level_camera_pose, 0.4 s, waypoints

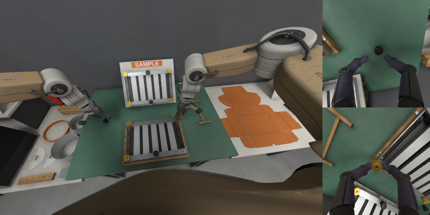R 113 520 321, 0 100 1, -70 1 -71, 19, tips 0 -17 145, 0 18 146. L -337 542 321, 2 99 17, -99 0 15, 37, tips 0 27 146, 0 -27 147. Base. Camera 606, 0 81 59, 100 0 0
R528630330500600501430501429019t500500500i500500500 L416635330502599517401500515037t500500500i500500500 B500500500

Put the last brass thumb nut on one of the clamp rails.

R528629298500600500469500405004t500524488i500464481 L414637331502598518401500514037t500499500
